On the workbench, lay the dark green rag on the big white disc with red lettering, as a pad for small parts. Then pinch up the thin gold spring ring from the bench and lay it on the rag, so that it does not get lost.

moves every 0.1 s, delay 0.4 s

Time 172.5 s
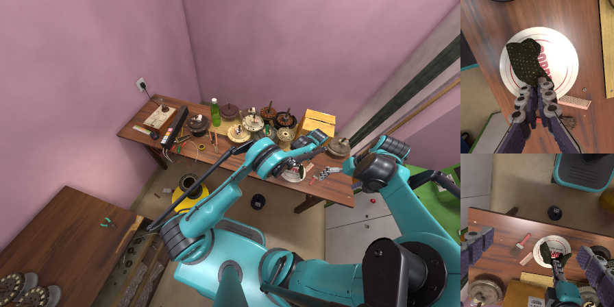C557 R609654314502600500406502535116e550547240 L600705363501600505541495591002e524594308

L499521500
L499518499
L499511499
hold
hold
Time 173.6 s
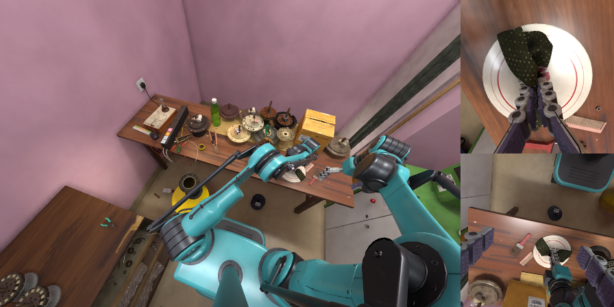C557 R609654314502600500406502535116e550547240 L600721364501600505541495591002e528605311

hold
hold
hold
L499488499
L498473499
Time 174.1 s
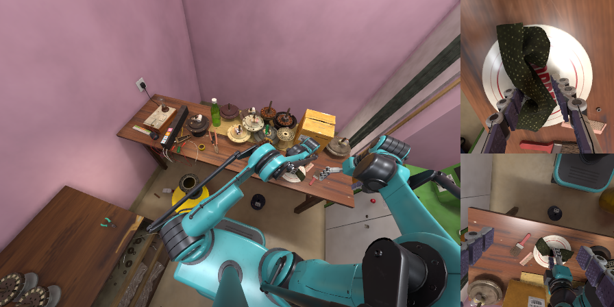C557 R609654314502600500406502535116e550547240 L600721364501600505541495591043e528605311

L496456497
L493445495
L486444490500498499500
L479448485500495500500
L471458479500489500500
L466467475500484500500
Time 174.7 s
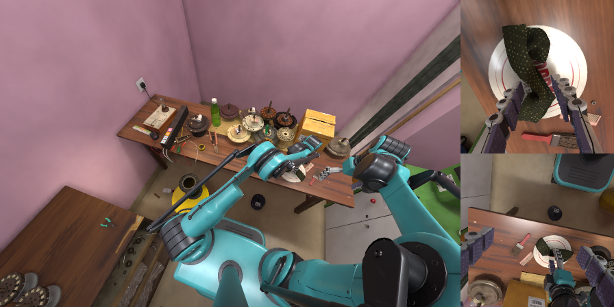C558 R609654314502600499406502535116e550547239 L600714363501600505541495591043e526600310

L463475473500480500500
L461479474499479500500
L458482477499478500500
L455484482499478500500
L452486488500478500500
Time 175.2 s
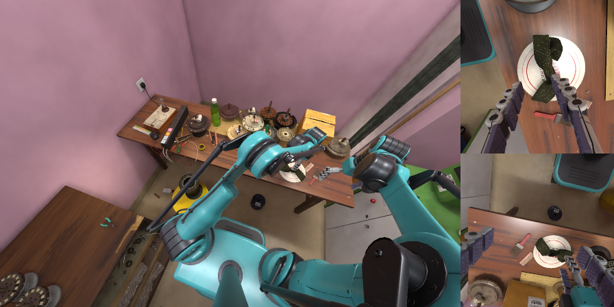C557 R609654314501600499406502535116e550547240 L591694357501600505530495595043e517580303

L451489495500478501500
L451492501500478501500
L451495507499478501500
L451497511499479500500
L450498514499479500500
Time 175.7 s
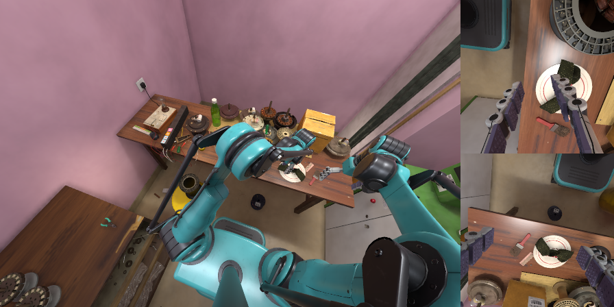C557 R609654314501600500406502535116e551547240 L573686348500600505498495600043e504566296

L450498515500478500500
L450498515500478501500
L451499515500478501500
L451499516500478501500
L453500519500478501500
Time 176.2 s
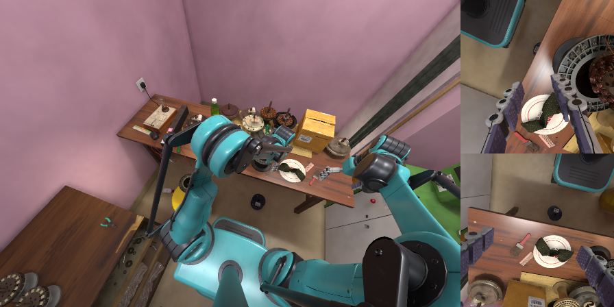C557 R610654314501600500406502535116e551547240 L553685351499600504466496594043e493559294

L455501523500478501500
L461504529500479500500
L466506534501479500500
L474508540501479501500
L481509543500478501500
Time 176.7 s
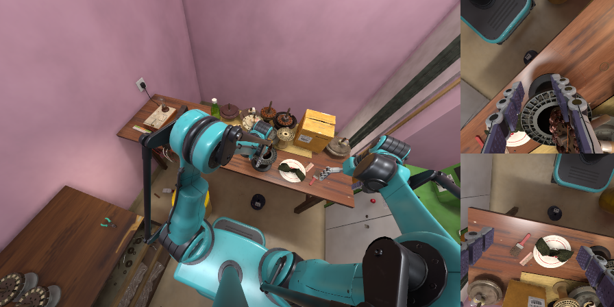C557 R610654314501600500406502535116e551547240 L532685359497600503436496577043e485557296

L488512546500478501500
L493514547500478500500
L495519546501481500500
L496524544501485500500
L497533540501490500500
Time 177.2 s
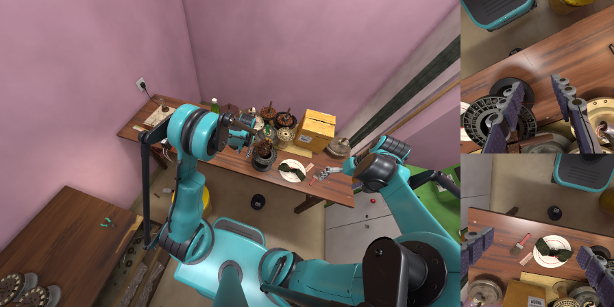C557 R610654314502600500406502535116e551547240 L518688375496600502415496552043e482560304

L497540535
L498542528
L498539520
L498527511
L499514504
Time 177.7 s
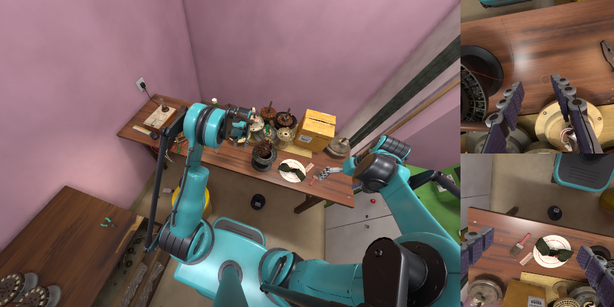C558 R610654314502600500406502535116e551547240 L516698395496600500404496528043e484572320

hold
hold
hold
hold
hold
